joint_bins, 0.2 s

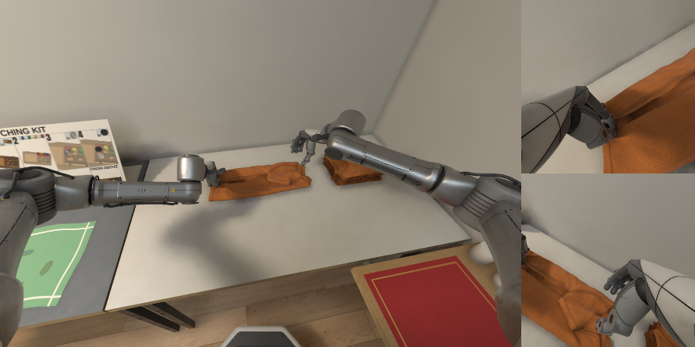R joints 51 50 -55 102 52 -53 49, 713 -147 134, -4 26 -97, 95 31 5, 54, tips 13 16 134, 25 86 135, 7 86 135, -11 87 131. L joints 57 52 -86 104 24 -58 102, 674 183 19, 2 -14 -99, -99 -17 0, 0, tips 17 -43 134, 25 -55 135, 6 -55 134, -11 -52 131. Torso joints 722. Base. Head 0 46. Camera 136 0 641, 69 0 -72, 0 -100 0

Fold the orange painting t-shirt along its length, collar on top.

128 128 128 128 128 128 128 134 128 128 128 128 128 128 128 128 128 128 128 128 127 127 128 126 127 129 128 0 129 129 128 128 128 128 128 128 128 128 129 128 128 128 128 128 128 128
